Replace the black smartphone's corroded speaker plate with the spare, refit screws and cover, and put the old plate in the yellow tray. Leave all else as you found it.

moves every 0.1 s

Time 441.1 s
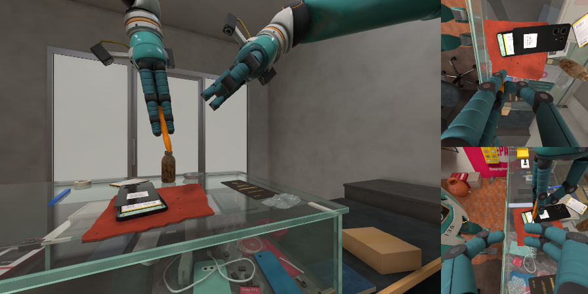C500 R496480306435571473462500592027t500477629i512522630m488521630e603441291 L473486319518597515459494591000t500491635i512479657m488486657e424439250 E478500

R500500500499501501500 L505496477510500478500
R500501500 L506497478511500478500
R495506498 L506496477511500478500
R488512495 L506496478511500478500
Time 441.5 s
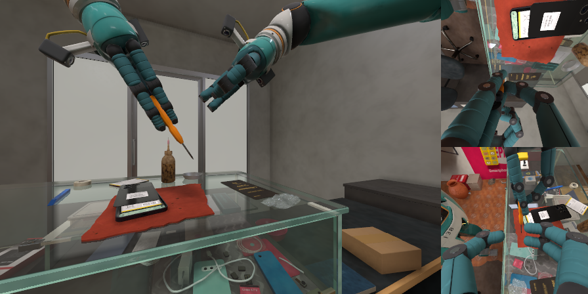C500 R494482306434570473462500592027t500477629i512522630m488521630e603441291 L476484309548582531456492589000t500490635i512479657m488486657e401444237 E478500

R485516494 L503498485507500485500
R486516494 L501499494
R491511497
hold
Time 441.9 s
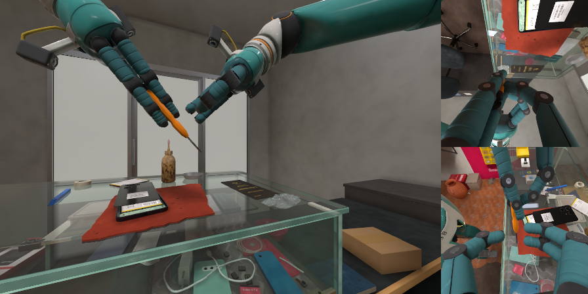C500 R489487303435570473462500592027t500477629i512522630m488521630e599442294 L477483307555576534455493589000t500491635i512479657m488486657e395447231 E478500

hold
hold
hold
hold
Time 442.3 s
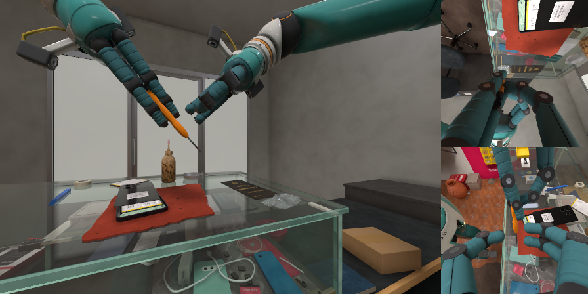C500 R489487303434570473462500592027t500477629i512522630m488521630e599442294 L477483307555577534455493589000t500491635i512479657m488486657e395447232 E478500

R495505499500499504500
R490510498499498507500
R489512497
R490510497500500502500
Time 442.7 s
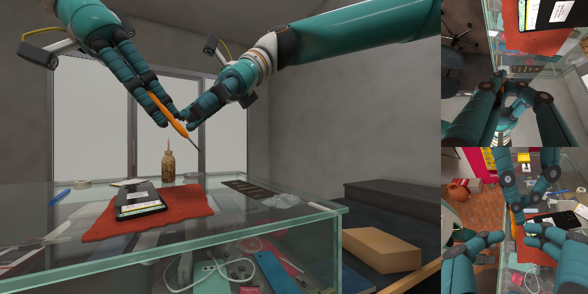C500 R485491302431566471460499592027t500477629i512522630m488521630e598445296 L477483307555577534455493589000t500490635i512479657m488486657e395447231 E478500

R491509497
R492508497
R496505498
hold
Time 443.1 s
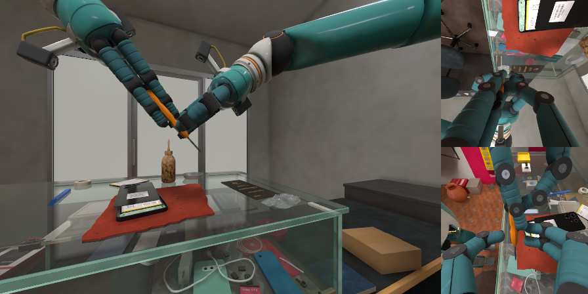C500 R483493301430565471460498592027t500477629i512522630m488521630e596446297 L477483307555577534455493589000t500491635i512479657m488486657e395447232 E478500

R500500500
hold
Rt500505500i500496500m500496500
Ri500495500m500495500
Rt500505500i500495500m500495500
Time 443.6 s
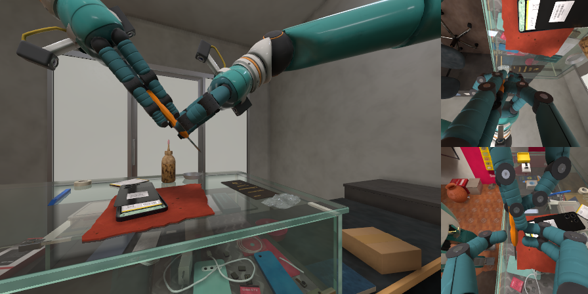C500 R483493301430565471460498592020t500481629i512518630m488518630e596446298 L477483307555577534455493589000t500491635i512479657m488486657e395447232 E478500

Rt500503500i500495500m500495500
Rt500502500i500495500m500495500
Rt500503500i500495500m500495500
Rt500503500i500495500m500495500
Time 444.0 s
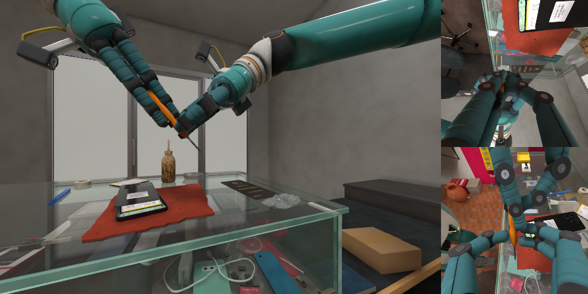C500 R483493301430565471460498592012t500484629i512514631m488512631e596446298 L477483307555577534455493589000t500490635i512479657m488485657e395447232 E478500

Rt500504500i500495500m500495500
Rt500504500i500494500m500498500
Rt500499500i500494500m500501500
Rt500501499i500498499m500498499
Rt500505496i500496496m500495497
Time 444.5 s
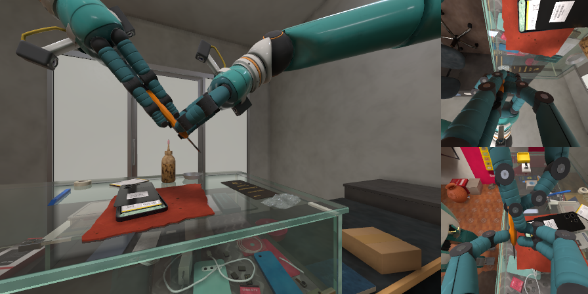C500 R483493301430565471460498592009t500485630i512511632m488511631e596446298 L477483307555577534456493589000t500491635i512479657m488485657e395447232 E478500

Rt500509495i500494495m500492496
Rt500509495i500492495
Rm500492497
hold
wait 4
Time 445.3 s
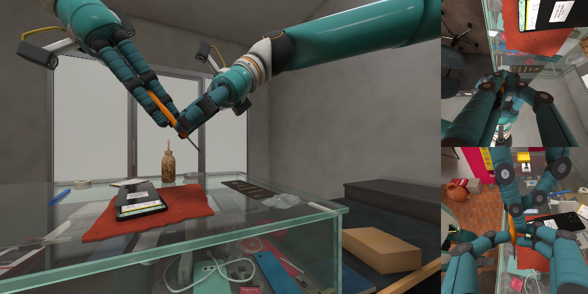C500 R483493301430565471460498592006t500487629i512510631m488510631e596446298 L477483307555577534456493589000t500490635i512478657m488485657e395447232 E478500

Lt500519512i500484500m500501500
Lt500521513i500483500m500501500
Lt500522512i500483500m500501500
Lt500514503i500493499m500501500
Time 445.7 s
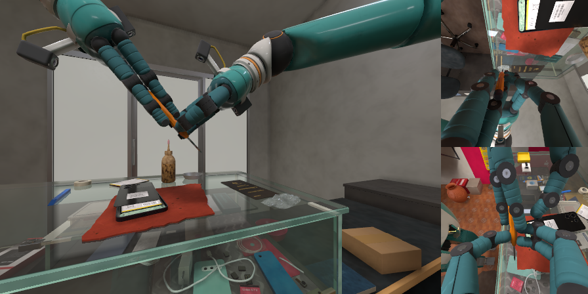C500 R483493301430565471460498592005t500487629i512510631m488510631e596446298 L477483307555577534455493589021t500511647i512462658m488485657e395447232 E478500

Lt500509500i500493499
Lt500509500i500493499
Lt500509499i500493499
Lt500509499i500493498
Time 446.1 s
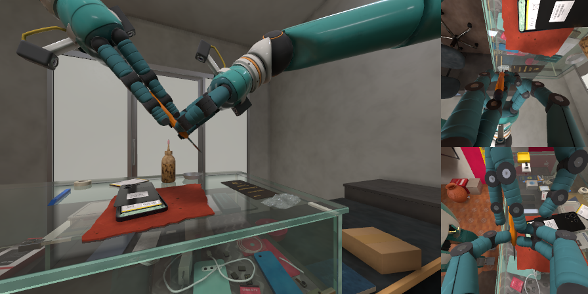C500 R483493301430565471460498592005t500487629i512510631m488510631e596446298 L477483307555577534455493589036t500523647i512456656m488485657e395447232 E478500

Lt500512500i500494498
Lt500517501i500494498
Lt500518500i500494498
Lt500514499i500494498
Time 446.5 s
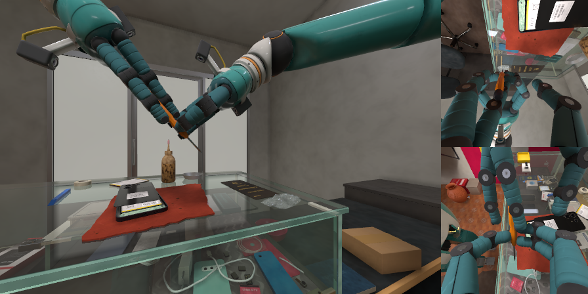C500 R483493301430565471460498592005t500487629i512510631m488510631e596446298 L477483307555577534455493589058t500542647i512449654m488485657e395447232 E478500

Rm500492495 Li500496497
L500497500i500499498
L498493499t500501500
L493486497
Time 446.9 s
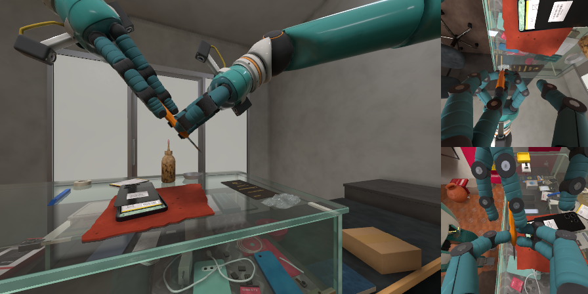C500 R483493301430565471460498592005t500487629i512510631m488509631e596446297 L476481306555577534455493589064t500547646i512447652m488485657e395447231 E478500

L488481495t500498500i500499498
L486479494t500497499i500497497
L486479493t500496499i500497496
L489482491498503499500i500499497
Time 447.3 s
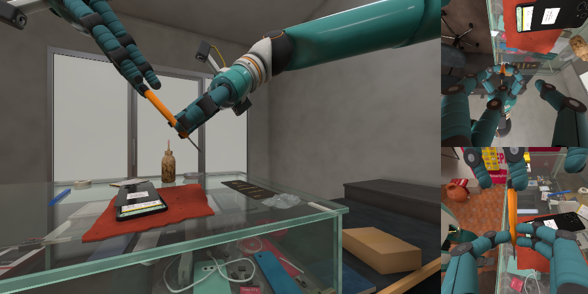C500 R483493301430565471460498592005t500487629i512510631m488509631e596446298 L470472303555577533456493589061t500543646i512446648m488485657e393444227 E478500

L492487489494506497500i500500498
L496493487490509496500
L500497486488511496500
L502498491492507497500
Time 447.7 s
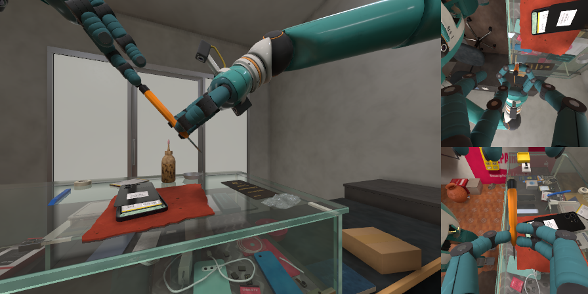C500 R483493301430565471460498592005t500487629i512510631m488509631e596446297 L469469297563577515468508594060t500543646i512446647m488485657e393446228 E478500

L501500497
hold
L500500499
L500500500m500499500
Lt500504501i500497500m500491501
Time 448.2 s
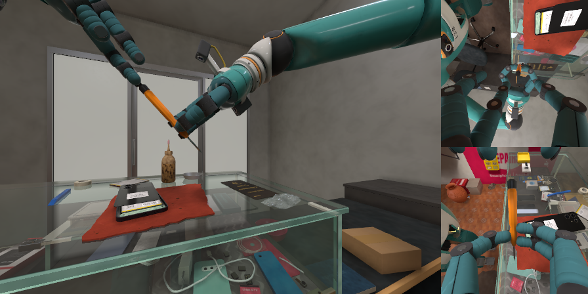C500 R483493301430565471460498592005t500487629i512510631m488509631e596446298 L469469297563576514468509594060t500543646i512446647m488486657e393446229 E478500

Lt500514503i500491501m500476501
Lt500525502i500488501m500449494
Lt500526499i500488500m500453491
Lt500515498i500492499m500464489
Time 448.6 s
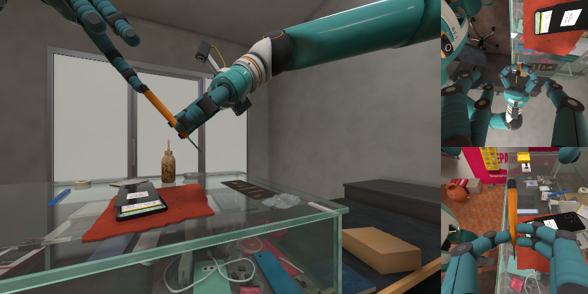C500 R483493301430565471460498592005t500487629i512510631m488509631e596446298 L469469297563576514468509594109t500567648i512433648m488447655e393446229 E478500

Lt500508498i500493499
Lt500505498i500495499m500489494
hold
Rt500507497 Lt500501500
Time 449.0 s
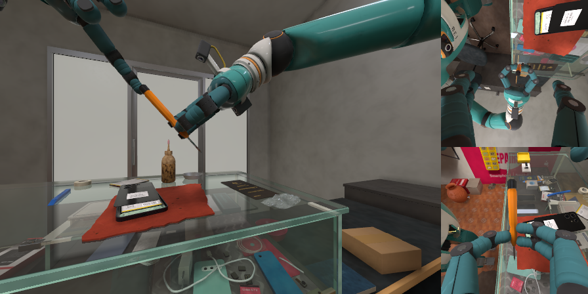C500 R483493301430565471460498592005t500487629i512510631m488509631e596446298 L469469297563576514468509594126t500575645i512426647m488428647e393446229 E478500

Lt500483507i500508504m500508503
Lt500449511i500526509m500522508
Lt500419502i500549510m500545509
Lt500405478i500549506m500553505
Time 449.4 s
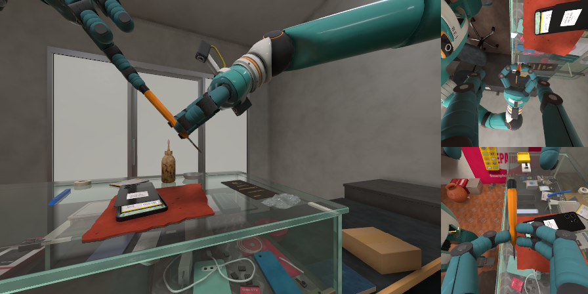C500 R483493301430565471460498592005t500487629i512510631m488509631e596446298 L469469297563576514468509594063t500529657i512449655m488448655e393446229 E478500

Lt500433475i500541500m500538502
Li500524498
Lm500511499
Lt500485490m500510499
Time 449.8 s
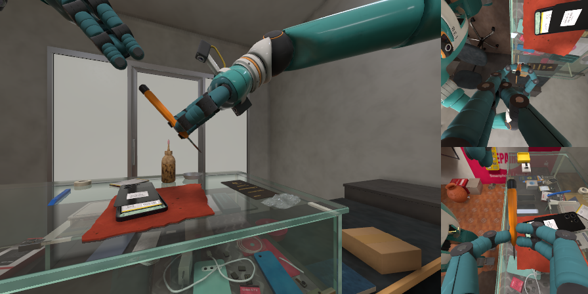C500 R483493301430565471460498592005t500487629i512510631m488509631e596446298 L469469297563576514468509594000t500478643i512476658m488475658e393446229 E478500

Lt500496498i500510499m500515498
Lt500507502
Lt500511505
Lt500511505
Lt500511504
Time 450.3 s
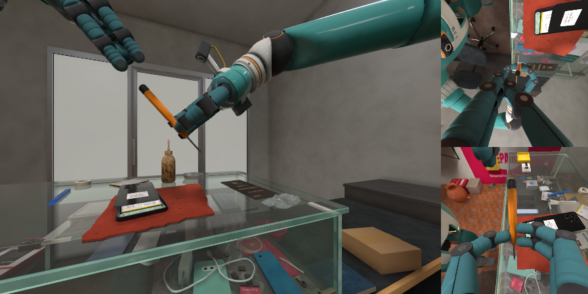C500 R483493301430565471460498592005t500487629i512510631m488509631e596446298 L469469297563576514468509594000t500486647i512481657m488482657e393446229 E478500

Lt500514504i500506499
Lt500516505
Lt500516504
Lt500516503
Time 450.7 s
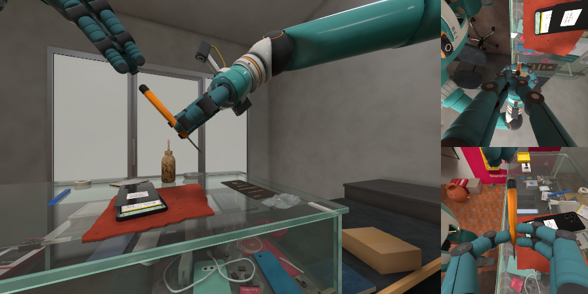C500 R483493301430565471460498592005t500487629i512510631m488509631e596446298 L469469297563576514468509594000t500502652i512486656m488489656e393446229 E478500

Lt500516502
Lt500517501
Lt500516500
Lt500514498
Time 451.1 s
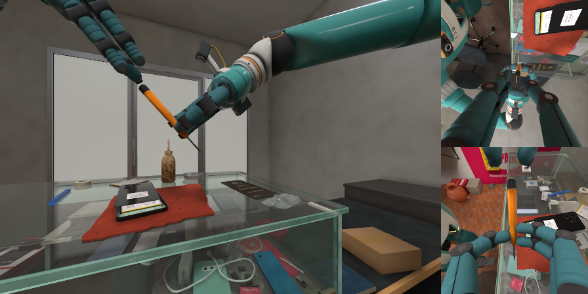C500 R483493301430565471460498592005t500487629i512510631m488509631e596446298 L469469297563576514468509594017t500522654i512486656m488489656e393446229 E478500

L500501500t500510499
L502505501501500499500t500510499
Rm500491495 L504511502502500499500t500507499
L506514504502499499500
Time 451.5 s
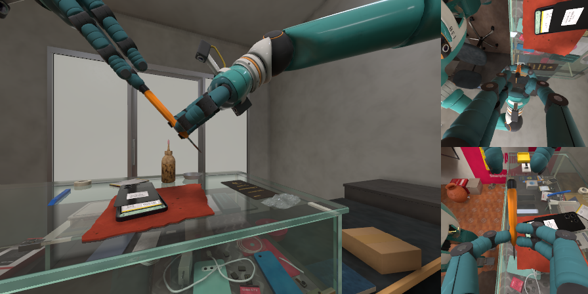C500 R483493301430565471460498592005t500487629i512510631m488509631e596446298 L470472298564576515468508595030t500535652i512486656m488489656e393448229 E478500

L508514505502498499500t500501499
L511516505t500499499
L512516505502499500500t500498499
L512515506502499500500t500497499
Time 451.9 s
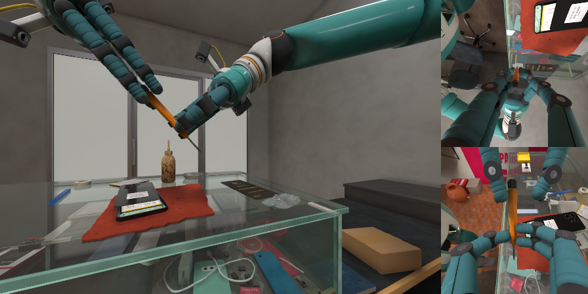C500 R483493301430565471460498592005t500487629i512510631m488509630e596446298 L474478300564575518467506594030t500535651i512486656m488490656e393450231 E478500

L510513506502498501500t500497499
L508510505502498501500t500497499
L504506505502498501500t500497499e502497501
L502503503t500497499e501497500
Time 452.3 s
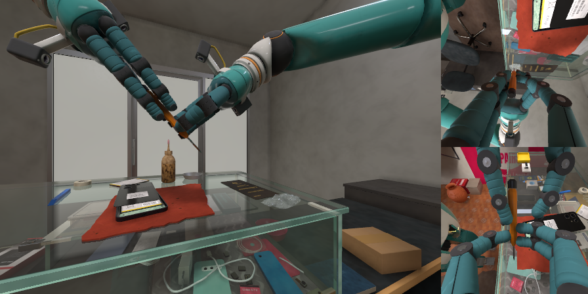C500 R483493301430565471460498592005t500487629i512510631m488509630e596446298 L478483302563575522464503593026t500531650i512486656m488490656e394450232 E478500

L500501501t500497499e500499500
Lt500497498
Lt500497498
Lt500497498
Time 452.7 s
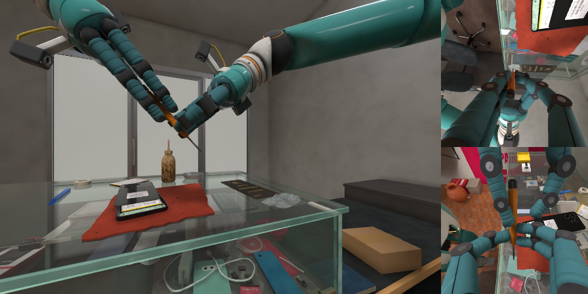C500 R483493301430565471460498592005t500487630i512510631m488509630e596446298 L478483303562575522464503593022t500527647i512486656m488489656e394450232 E478500

Lt500496498
Lt500496498
Lt500496498
Lt500496498
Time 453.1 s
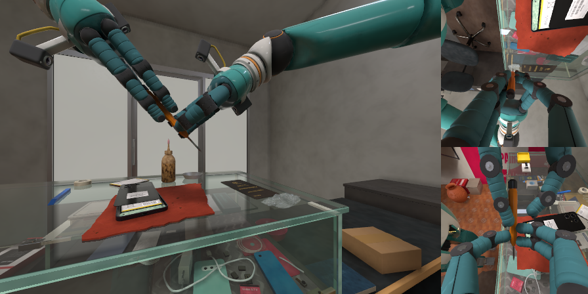C500 R483493301430565471460498592005t500487630i512510631m488509630e596446298 L478483303562575522464503593017t500522645i512486656m488489656e394450232 E478500

L500500501498502499500t500496498
L500500502495504499500t500496498
L500500502494505499500t500497498
L500499502495505499500t500499499
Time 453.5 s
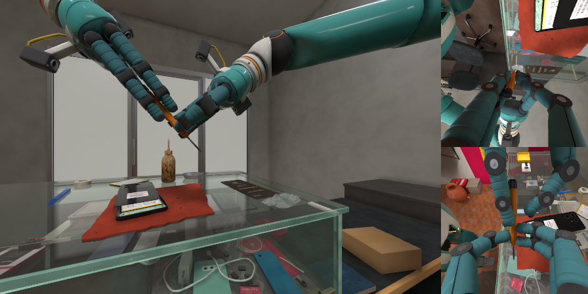C500 R483493301430565471460498592005t500487630i512510631m488509630e596446298 L478483303564575514469509595012t500517642i512486656m488490656e396451235 E478500

Lt500501500
Lt500502501
Lt500502502
Lt500503502
Lt500493502
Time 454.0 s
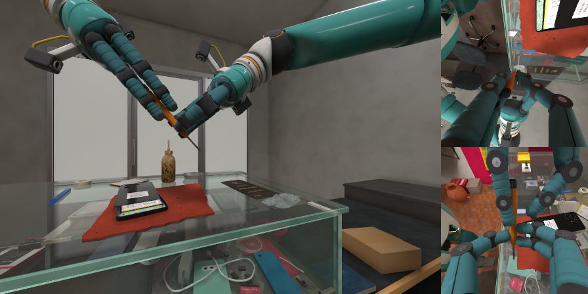C500 R483493301430565471460498592005t500486630i512510631m488509630e596446298 L478483303565575512471511595015t500520644i512486656m488490656e397452237 E478500

Lt500488499
Lt500486497
Lt500486496
Lt500490496
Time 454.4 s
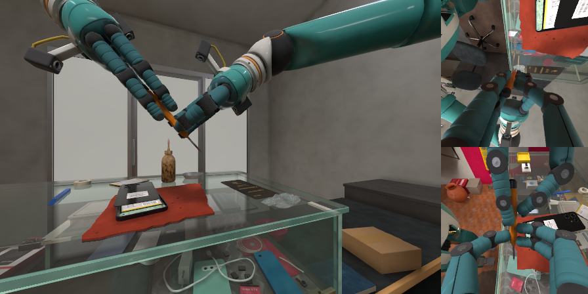C500 R483493301430565471460498592005t500486630i512510631m488509630e596446298 L478483303565575512471511595001t500506643i512486656m488490656e397452236 E478500

Lt500490495
Lt500488493
Lt500486492
Lt500486492
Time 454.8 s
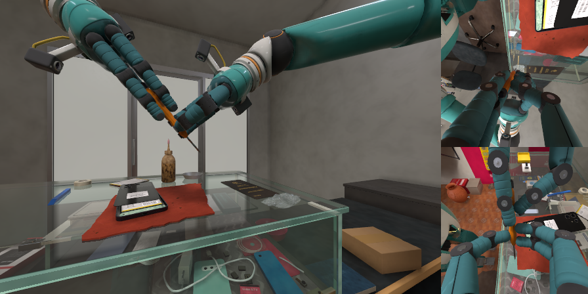C500 R483493301430565471460498592005t500486630i512509630m488509630e596446298 L478483303565575512470510595000t500500641i512483657m488489656e397452236 E478500

Rt500509495i500495498 Li500504499
R500500501500500500500 Li501505499
Lt500490494i501506499m499503499
hold
Rt500507496i500496498m500494496
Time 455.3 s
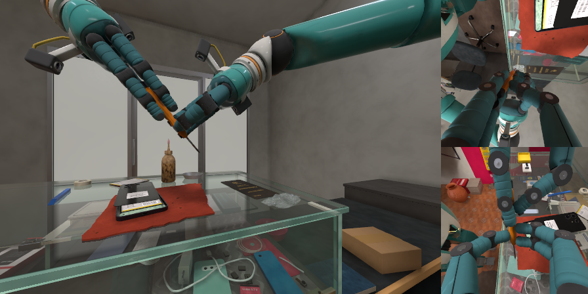C500 R483493301430565471460498592005t500486630i512509631m488509630e596446298 L478483304565575512470510595000t500499640i512482657m488489656e397452236 E478500

Rt500502499i500499500m500498499
Rt500499500i500501500m500501500
Rt500498500i500502500m500502500
Rt500497500i500504500m500504500
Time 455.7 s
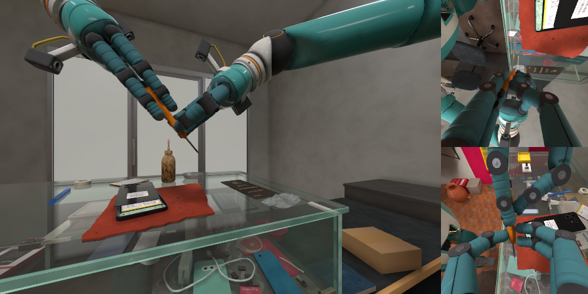C500 R483493301430565471460498592010t500483631i512510631m488510631e596446298 L478483303565575512470510595000t500498640i512482657m488489656e397452236 E478500

Rt500497499i500505500m500505500
Rt500490499i500513500m500513500
Rt500487499i500513500m500513500
Rt500489499
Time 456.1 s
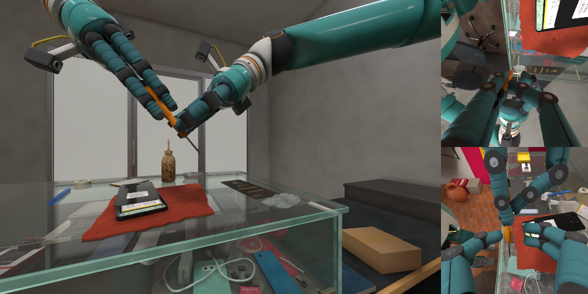C500 R483493301430565471460498592033t500472630i512522631m488522631e596446298 L478483303565575512471511595000t500497640i512481657m488489656e397452236 E478500

Rt500498500i500505500
Rt500503500
hold
hold
Rt500501500
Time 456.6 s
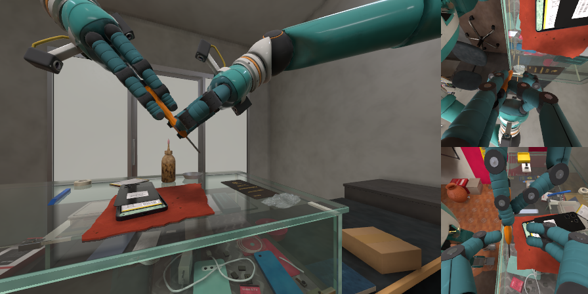C500 R483493301430565471460498592035t500473630i512525631m488525631e596446298 L478483303565575512471511595000t500497640i512481657m488489656e397452236 E478500

hold
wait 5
R506495502t500493501i500508502m500508502
R512490505t500490507i500517513m500517513
R514487506t500483515i500518515m500518515
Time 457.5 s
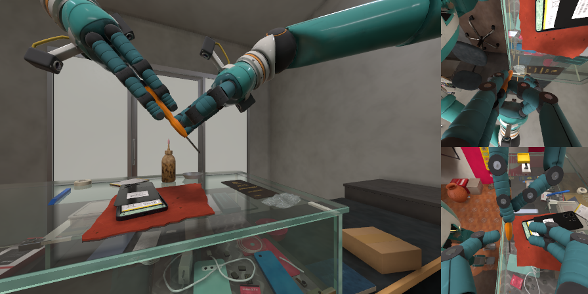C500 R485491302430565471460498592048t500468632i512533636m488533636e598446296 L478483303565575512471511595000t500497640i512481657m488489656e397452236 E478500

R513487505t500486514
R513487505t500491508i500505504m500505504
R514490504502498499500 L500500501500502502500
R517503502511492496500m500500501 L500502506501510509500
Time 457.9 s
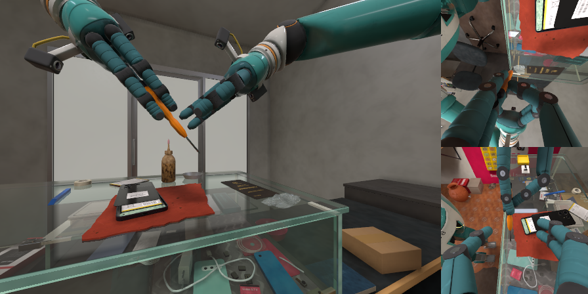C500 R491486304431566471459497591075t500453646i512546646m488546646e603445294 L478483303564576511472510595000t500497640i512481657m488489656e397452237 E478500

R519518500520486493500 L500503511503518516500
R521525499524483491500 L501504512504522520500
R522526498525482490500 L501505512504523521500
R521525497525482490500 L500505512504523521500
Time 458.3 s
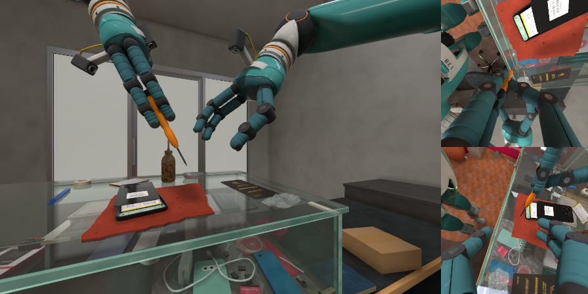C500 R500495305445581481437475574075t500453646i512546646m488545647e605445292 L477485308543590498501502600000t500497640i512481657m488489656e412447247 E478500

R520525497525482491500 L500505511504523521500
R520525497526482491500 L501506511504523521500
R517524497525482491500e505495494 L501507510504522520500
R508520497524483490500 L501508508504519517500
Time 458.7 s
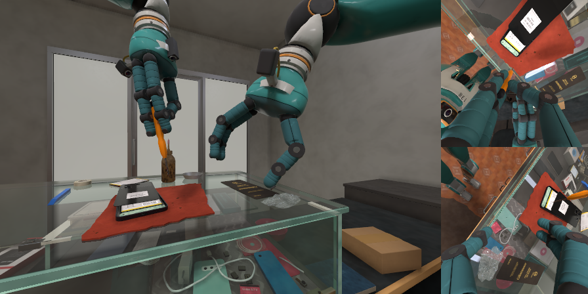C500 R509507304458591501417461540075t500453646i512546646m488545647e608444290 L477488313512599494534502594000t500497640i512481657m488489656e429444255 E478500

R497515496523484491500 L500510506503514513500
R487511496522484492500 L499514505501507507500
R480507497521485492500 L499515503
R476505498521486492500 L499517501
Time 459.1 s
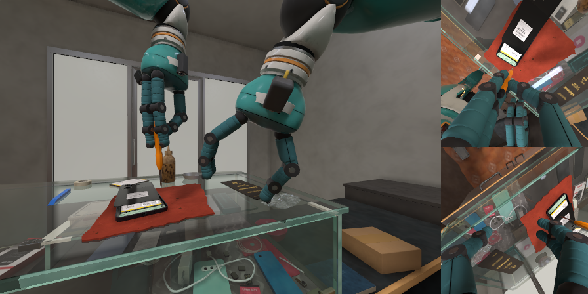C500 R505512303466591523407464506075t500453646i512546646m488545647e599441294 L476494315499600495546505589000t500497640i512481657m488489656e434445257 E478500

R474505497521486493500 L499516500
R474504497520486493500 L500510500
R474505497520486493500
R475505497520486493500
